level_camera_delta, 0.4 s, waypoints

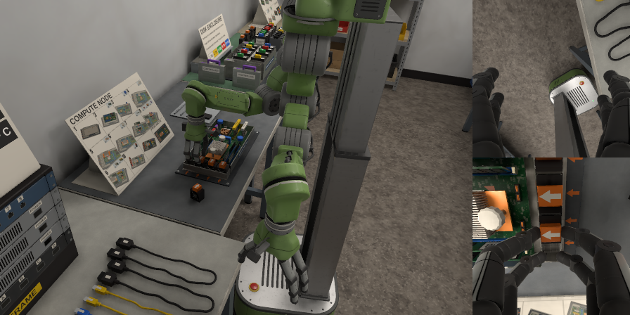R -113 802 1126, -1 100 -2, -32 -2 -95, 21, tips 18 -19 147, 18 18 147, -18 14 145, -18 -14 145. L 108 684 528, 0 100 0, -74 0 68, 126, tips 18 74 147, 18 -74 147, -18 -74 147, -18 74 147. Base. Camera 863, 2 58 82, 100 -4 0

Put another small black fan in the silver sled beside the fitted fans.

R500501501500500500501t500499500i500501500m500503500r500497500 L500500500 B500500500
